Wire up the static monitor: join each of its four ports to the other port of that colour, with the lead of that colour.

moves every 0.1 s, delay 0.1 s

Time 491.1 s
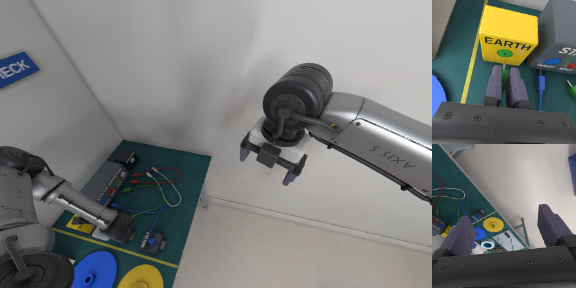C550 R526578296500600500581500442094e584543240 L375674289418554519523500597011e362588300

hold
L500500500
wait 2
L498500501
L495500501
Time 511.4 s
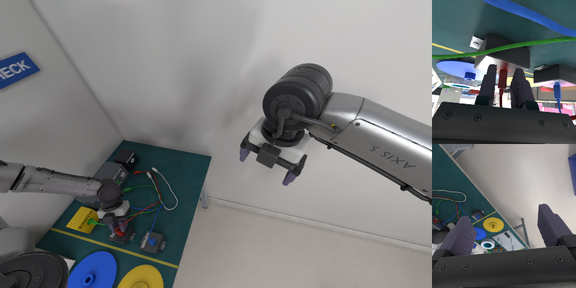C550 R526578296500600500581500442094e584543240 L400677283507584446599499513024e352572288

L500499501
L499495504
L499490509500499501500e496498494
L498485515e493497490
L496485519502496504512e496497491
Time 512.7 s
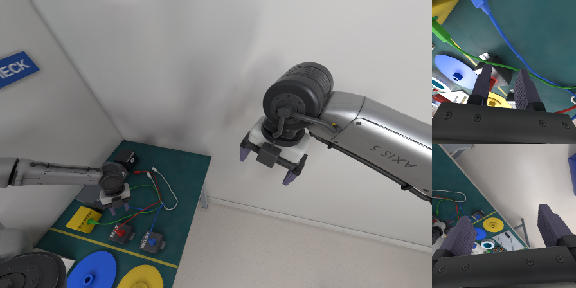C550 R526577296500600500581500442094e584543240 L395671302486593467580530552036e351570287

L492503520513480521500
L492502520513481522500
L492502519512481522500
L493502519512480521500
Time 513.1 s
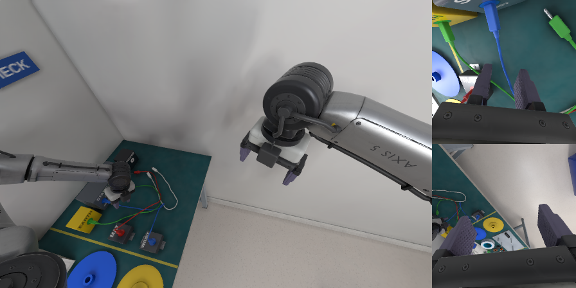C550 R526577296500600500581500442094e584543240 L392672310466591477551538577036e355574292

L493502519513480521500
L493501519513481522500
L493501518512481522500
L493501518512480521500
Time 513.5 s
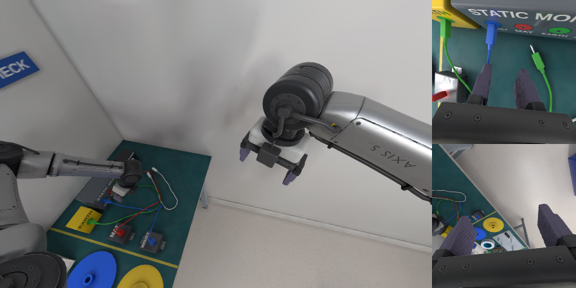C550 R526577296500600500581500442094e584543240 L389673318445581480516533593036e361580299

L493501518513480521500e520514518
L494500517512481521500e521513518
L495500517512482520500e521512517
L495501514510485517500
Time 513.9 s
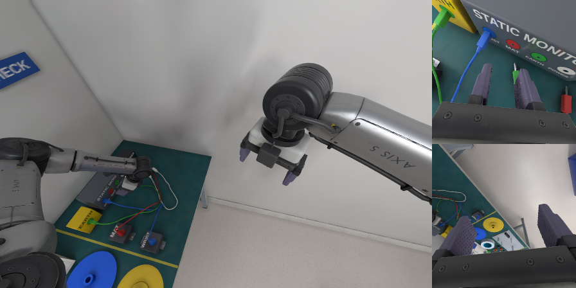C550 R526578296500600500581500442094e584543240 L386673325429566475481516597036e368586307

L496500510507489513500
L498500505504493508500
hold
hold
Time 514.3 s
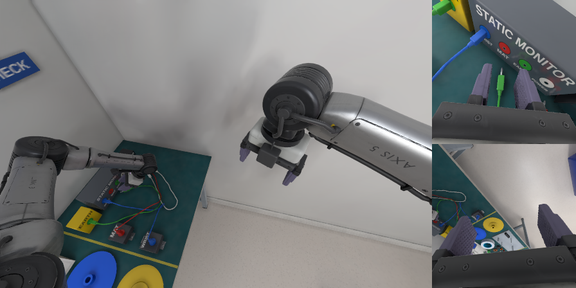C550 R526578296500600500581500442094e584543240 L385673329422555469463500593036e374590311

hold
hold
L498508499500500500489
L497515499
L498520499
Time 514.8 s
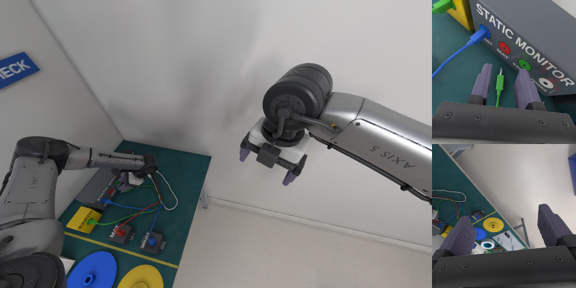C550 R526578296500600500581500442094e584543240 L384674329422555469463500593036e374590311

L499520499
L499517499
L499511500
L500505501500499500500
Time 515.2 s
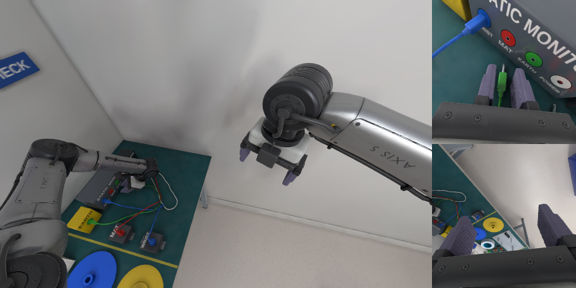C550 R526578296500600500581500442094e584543240 L384682329422554469463500593025e377594312

hold
hold
L500500499500500500475
hold
